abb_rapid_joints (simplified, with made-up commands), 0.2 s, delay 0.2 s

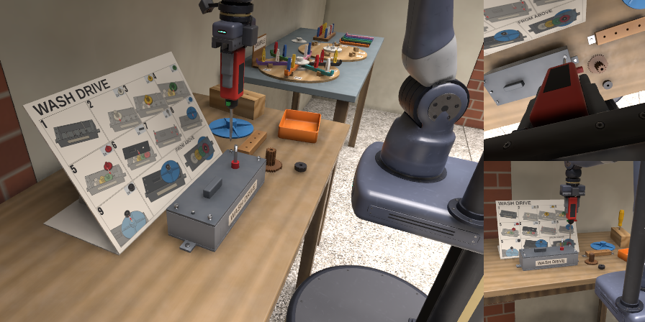R joints -23 23 79 -1 77 24, 468 171 253, 2 -1 -100, -1 -100 1, 42. Torso joints 496. Base. Camera 154 855 493, 33 -79 -51, -91 -41 4
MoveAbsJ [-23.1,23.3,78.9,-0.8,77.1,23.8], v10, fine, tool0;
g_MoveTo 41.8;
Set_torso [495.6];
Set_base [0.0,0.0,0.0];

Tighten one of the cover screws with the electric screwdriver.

MoveAbsJ [-23.0,23.3,79.2,-0.7,76.7,23.7], v10, fine, tool0;
g_MoveTo 31.8;
